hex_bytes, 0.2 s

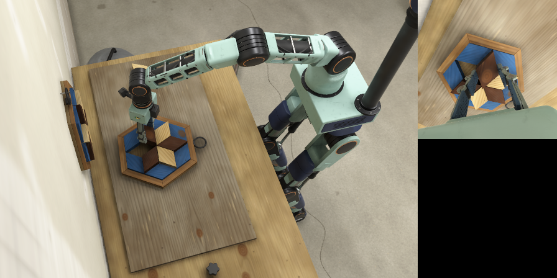R -156 1427 879, 0 100 0, 32 0 95, 54. Base. Camera 1509, 4 86 51, 100 -5 0

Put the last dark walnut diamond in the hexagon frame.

800801878800800800AE5800800800
